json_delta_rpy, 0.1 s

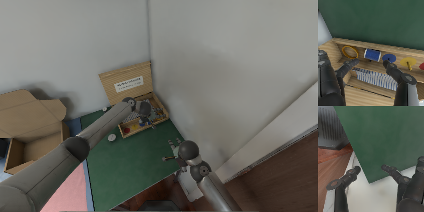R 382 -106 69, 20 3 -98, 95 25 20, 50, tips 0 -35 145, 23 103 129, 0 33 146, -23 102 129. L 643 65 62, 37 -4 -93, -41 89 -21, 57, tips 0 38 145, 23 -101 131, 0 -36 146, -23 -103 129. Base. Head 0 49. Camera 132 0 791, 65 0 -76, 0 -100 0

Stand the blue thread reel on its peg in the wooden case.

{"right": {"grip": 0.39}, "left": {"position": {"x": 0.1, "y": -0.6, "z": -1.6}, "rotation": {"roll": 0.0, "pitch": 0.1, "yaw": -0.2}, "grip": 0.46}}
